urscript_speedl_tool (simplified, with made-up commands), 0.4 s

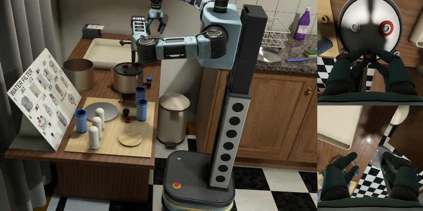R 21 640 1786, 0 100 -1, 92 1 38, 55, tips 18 -36 131, 19 36 131, -19 36 131, -19 -36 131. L -65 734 1537, 0 100 0, -9 0 100, 4, tips 19 9 131, 19 -11 131, -19 -12 131, -19 11 131. Base. Camera 1681, 4 54 84, 100 -7 0

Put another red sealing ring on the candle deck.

right: speedl(in_tool([0.000, 0.000, 0.000, 0.00, 0.00, 0.00]), a=5)
right: rq_move(128)
right: set_thumb([0.000, 0.000, 0.000])
right: set_index([0.000, 0.000, 0.000])
right: set_middle([0.000, 0.000, 0.000])
right: set_ring([0.000, 0.000, 0.000])
left: speedl(in_tool([0.003, 0.000, 0.029, 0.00, 0.00, 0.00]), a=5)
left: rq_move(255)
left: set_thumb([0.000, 0.000, 0.000])
left: set_index([0.000, 0.000, 0.000])
left: set_middle([0.003, 0.002, -0.001])
left: set_ring([0.003, -0.003, 0.000])
set_base([0.000, 0.000, 0.000])
